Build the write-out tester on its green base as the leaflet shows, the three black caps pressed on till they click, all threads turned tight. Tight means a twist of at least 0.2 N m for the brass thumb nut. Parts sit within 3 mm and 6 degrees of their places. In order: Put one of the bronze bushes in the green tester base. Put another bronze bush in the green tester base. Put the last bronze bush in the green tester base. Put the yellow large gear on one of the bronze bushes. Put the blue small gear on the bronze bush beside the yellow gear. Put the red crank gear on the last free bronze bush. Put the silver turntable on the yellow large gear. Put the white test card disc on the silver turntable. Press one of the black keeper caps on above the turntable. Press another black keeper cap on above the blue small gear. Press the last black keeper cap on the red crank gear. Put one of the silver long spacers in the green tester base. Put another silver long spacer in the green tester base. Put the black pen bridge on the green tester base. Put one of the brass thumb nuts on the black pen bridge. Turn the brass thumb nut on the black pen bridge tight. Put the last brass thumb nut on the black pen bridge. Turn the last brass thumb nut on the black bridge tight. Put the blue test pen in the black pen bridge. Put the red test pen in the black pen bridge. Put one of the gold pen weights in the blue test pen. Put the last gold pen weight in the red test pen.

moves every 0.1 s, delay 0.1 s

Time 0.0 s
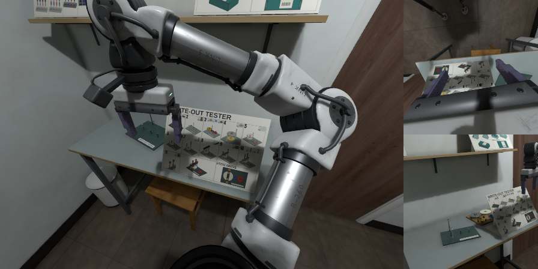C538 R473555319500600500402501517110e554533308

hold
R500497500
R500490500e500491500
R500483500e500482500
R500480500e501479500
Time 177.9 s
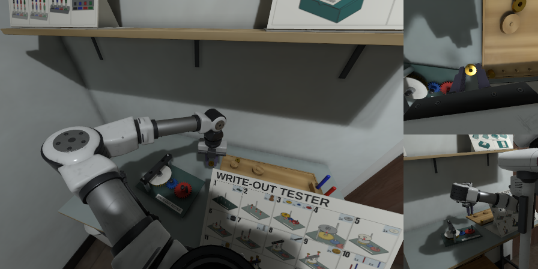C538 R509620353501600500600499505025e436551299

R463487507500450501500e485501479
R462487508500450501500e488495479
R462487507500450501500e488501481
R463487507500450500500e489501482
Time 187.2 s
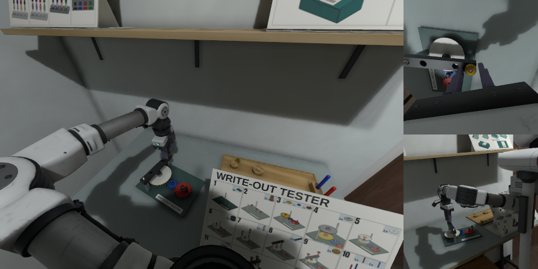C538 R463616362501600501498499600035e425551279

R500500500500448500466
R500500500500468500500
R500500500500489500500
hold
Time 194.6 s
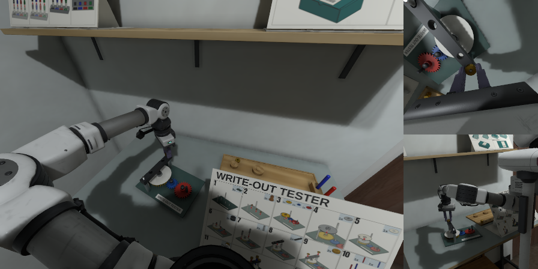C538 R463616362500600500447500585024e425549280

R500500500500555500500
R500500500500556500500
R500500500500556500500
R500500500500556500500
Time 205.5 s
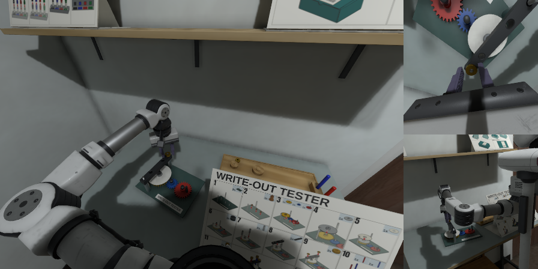C538 R463617362501600501416501445034e421573282

R500500500500444500500
R500500500500444500500
R500500500500444500500
R500500500500444500500
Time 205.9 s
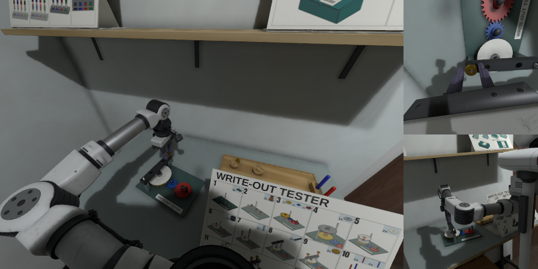C538 R463617362501600500485500401034e421570282

R500500500500444500500
R500500500501444500500
R500500500501444500500
R500500500500444499500
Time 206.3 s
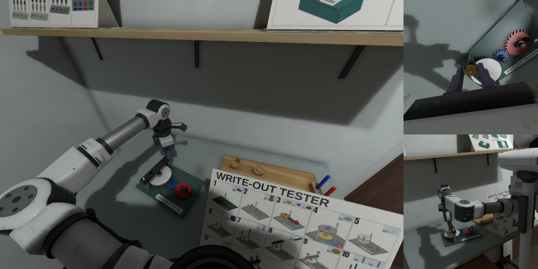C538 R463617362500600501564500424034e422567281

R500500500500444499500
R500500500500445500500
R500500500500445500500
R500500500500444500500e501494499
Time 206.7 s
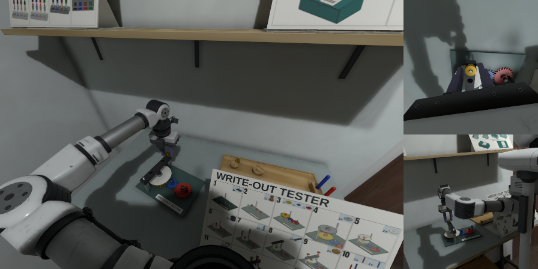C538 R463617362501600501600499497034e422563281

R500499500500444500500
R500499500500444500500
R500500500500444500500
R500500500500444500500
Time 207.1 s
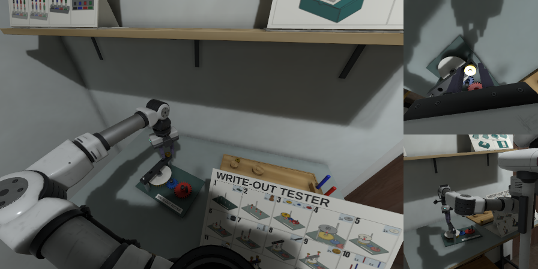C538 R463617362501600500569499573034e423559280

R500500500500444500500
R500500500500444500500
R500500500500445500500
R500500500500445500500e503489499
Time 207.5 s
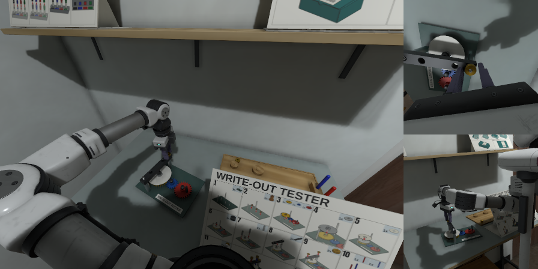C538 R463617362501600501491500600034e424553280

R499500500500457500466
R500500500500479500500
hold
hold
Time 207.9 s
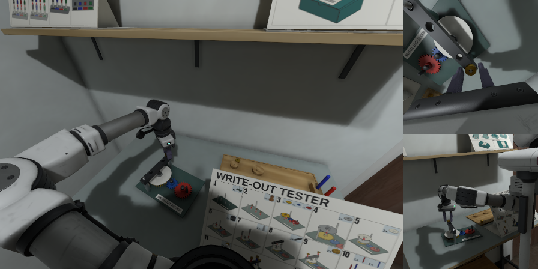C538 R463617362501600500444500583025e425551280

hold
hold
R500500500500513500500
R500500500500536500500
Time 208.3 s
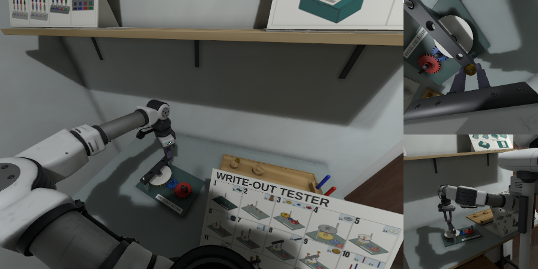C538 R463617362501600500451500587024e425551280

R500500500500552500500
R500500500500556500500
R500500500500557500500
R500500500500557500500e496516501
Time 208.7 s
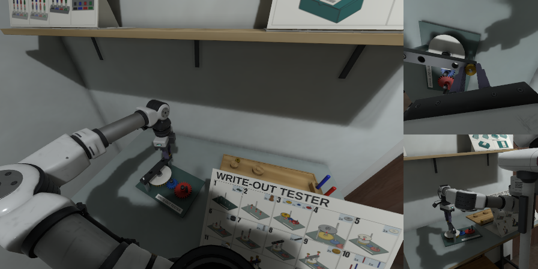C538 R463617362501600501530499595024e423556280

R500500500500557500500
R501500500500558500500
R501500500500558500500
R501500500500557500500
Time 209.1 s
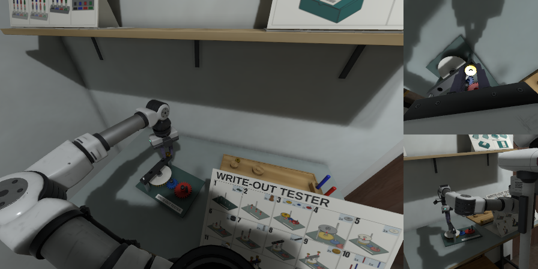C538 R463617362501600501592499539024e422562280

R501500500500557500500
R501500500500558500500
R501500500500558500500
R501500500500557500500
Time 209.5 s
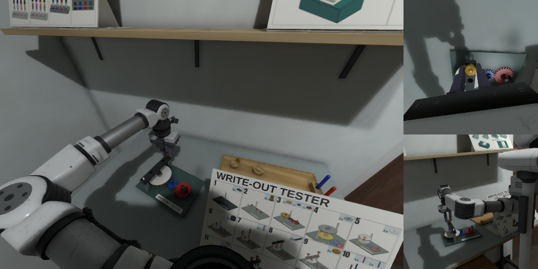C538 R463617362501600501589499455024e422565281

R501500500500557500500
R501500500500558500500
R501500500500558500500e499510501
R501500500500558500500
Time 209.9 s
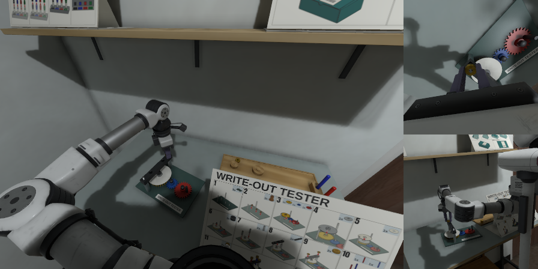C538 R463617362501600500524500403025e421569282

R501500500500558500500
R501500500500558500500
R500500500500550500500
R500500501500534500500
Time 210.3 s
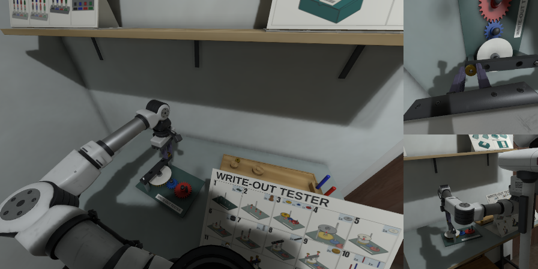C538 R463617362501600500446501416026e421572282

R500500501500523500500
R501500501500520500500
R501500501501519500500
R501500501501518500500
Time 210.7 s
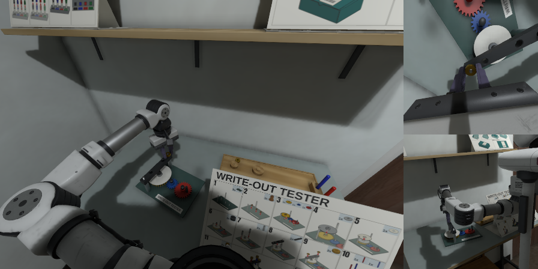C538 R463617362501600500423501437025e421572282

R501500501500519500500
R501500501500520500500
R501500501500515500500
R501500501500507499500
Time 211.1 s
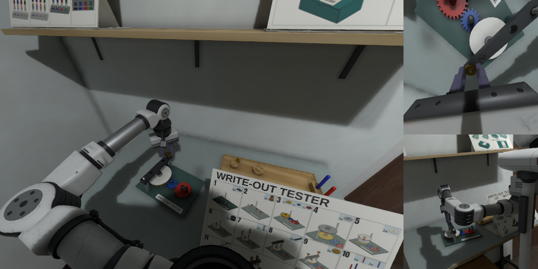C538 R463617362500600500409500458025e421572283

hold
R501500501501501500500
hold
hold
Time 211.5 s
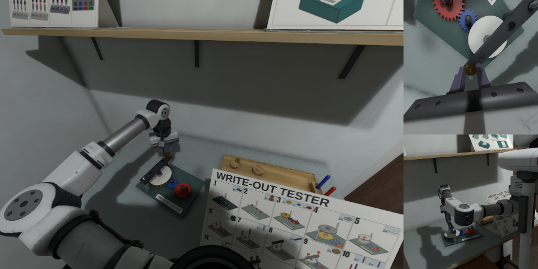C538 R463617362500600501408501460025e421573282

R501500501500505500500
R501500501500511500500
R501500500500513499500
R501500500500512499500
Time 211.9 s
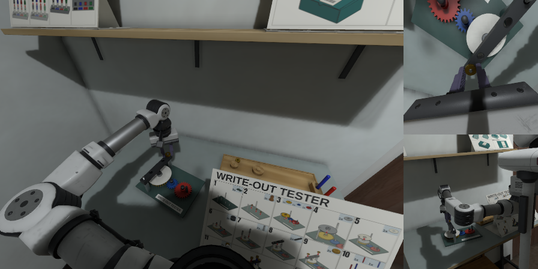C538 R463617362501600500404501472025e421573282

R501500501500507500500
hold
hold
R501500501501504500500
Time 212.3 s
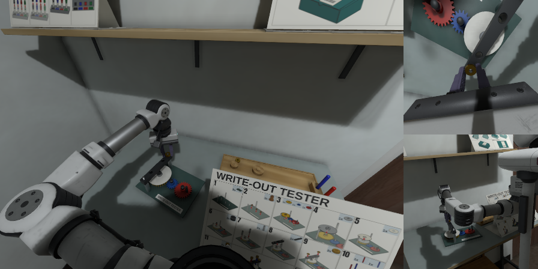C538 R463617362501600500402501478025e421573283

R501500501501507500500
R501500500500508500500
R501500500500508499500
hold
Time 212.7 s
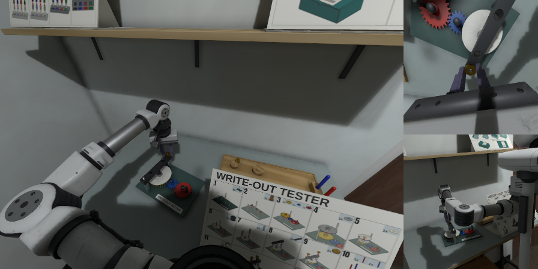C538 R463617362501600501401501488025e421573282

R501500500500502500500
hold
hold
R501500500500504500500
R501500500500507500500e500506501
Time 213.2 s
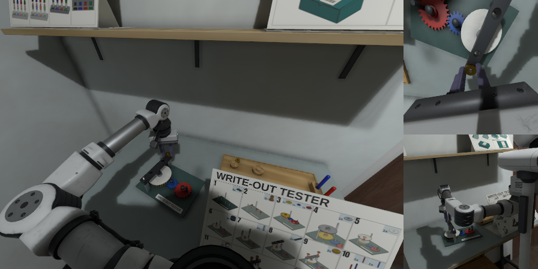C538 R463617362501600501400501491025e421573282

R501500500500509500500
R501500500500509500500
hold
hold
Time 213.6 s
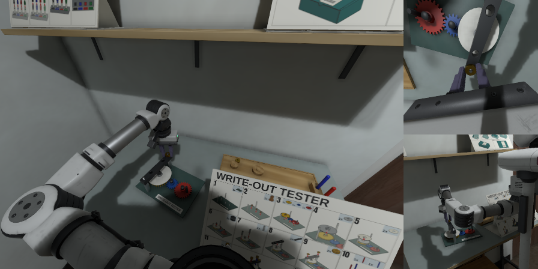C538 R463617362500600501400500501025e421575283

R501500500500505499500
R501500500500508500500
R501500501500509500500
R501500501500508500500
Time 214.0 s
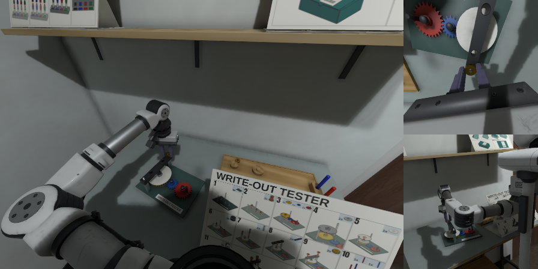C538 R463617362500600501401500510025e421575283

R501500500500505499500
hold
hold
R501500500500500500511
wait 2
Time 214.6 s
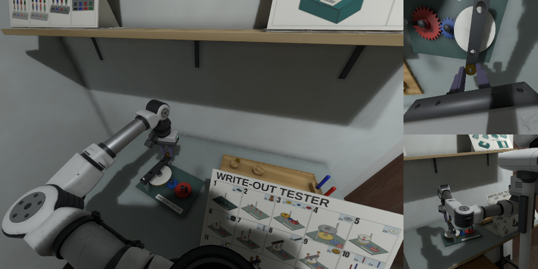C538 R463617362501600501401501514025e421575283

hold
hold
hold
R500499500
R501489500
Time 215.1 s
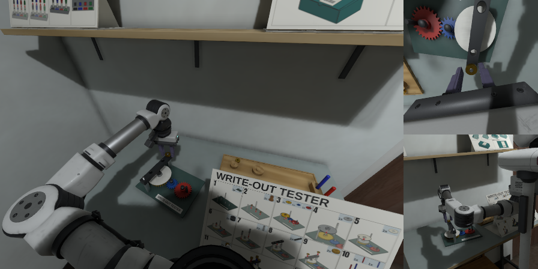C538 R463617362501600501401501514036e421575283

R504478500500499500504e502480501
R515474502500492500500e506476508
R528477503500482500500e510467511
R536488504500467500500e513466514
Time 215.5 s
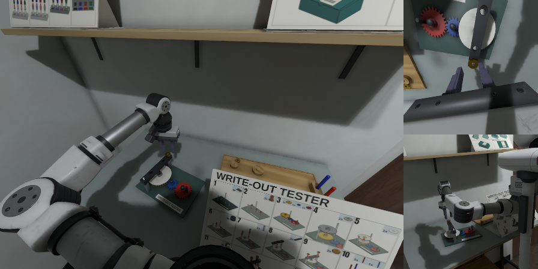C538 R468608363501600501400501506036e424565286

R539498505500455500500e515475518
R544507505500450500500e516485522
R549512506500449499500
R552514506500449499500e520498529
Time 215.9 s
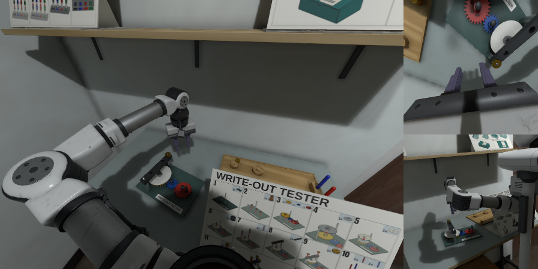C538 R486608365500600500418500443040e431556295

R552514506500449500500e523499531
R552514506500449500500
R552514506501449500500
R552514506501449500500
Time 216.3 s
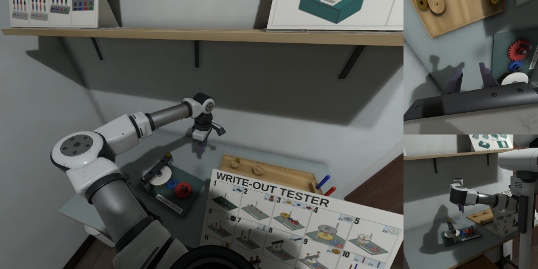C538 R509615367500600499481500402040e443555309

R552514506501449499500
R551514506501449499500
R548513506500449500500
R541512505500451500500
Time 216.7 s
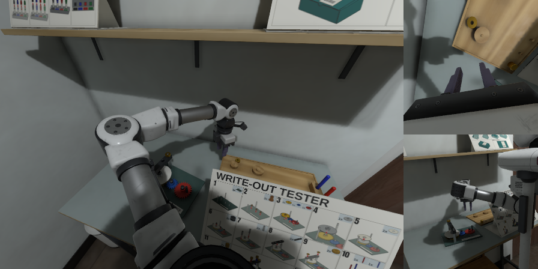C538 R531621370500600500554499416040e459552321

R534511504501456500500
R528511503501469500500
R523511503501483499500
R516511502
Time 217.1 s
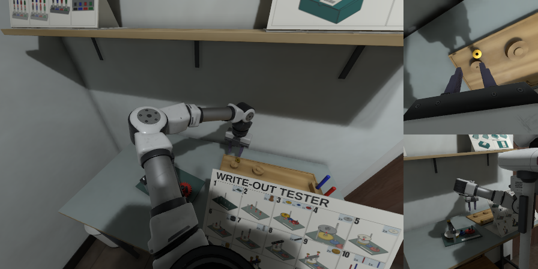C538 R546626371500600499590500457040e469552327

R509510501500499500500
R504506500500500500500
hold
hold
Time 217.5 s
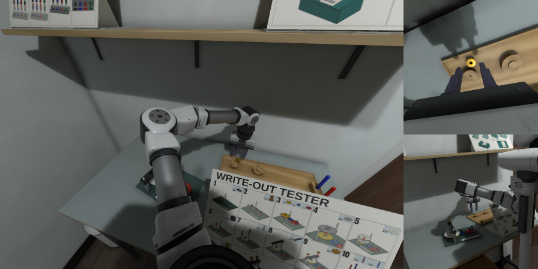C538 R549630372500600500592499460040e471554328

hold
hold
R500507500
R500515500
R500518500
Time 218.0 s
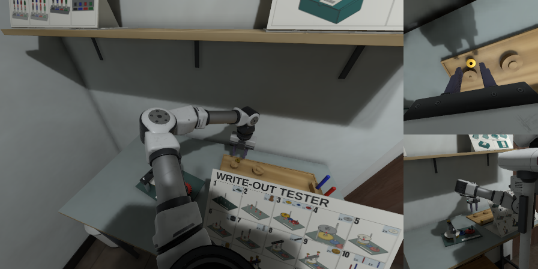C538 R549632372501600500592499460040e472555328

R500517499
R500514499
R500509500
R500504500
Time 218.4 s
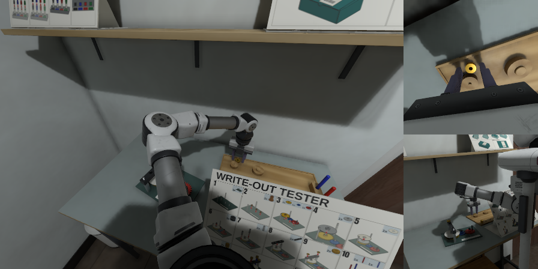C538 R549638371500600500592499460040e472558329

hold
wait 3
R500500500500500500460
hold
hold
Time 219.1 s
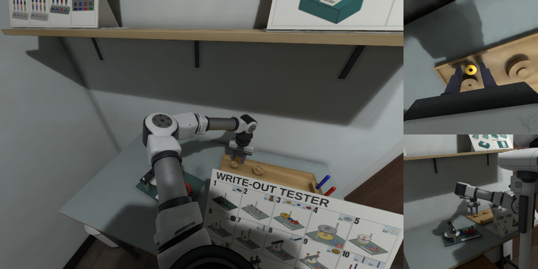C538 R549639371501600500592499460040e472558329

hold
hold
hold
R500495500
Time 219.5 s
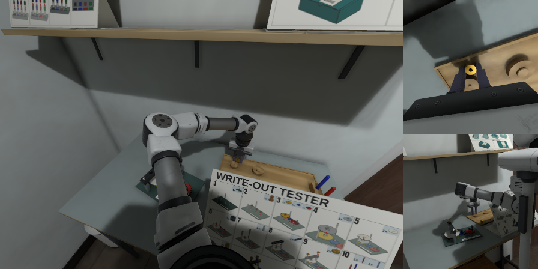C538 R549639371501600500592499460025e472558329

R500485500
R496473498
R488462495
R478461491500490500500e477485484
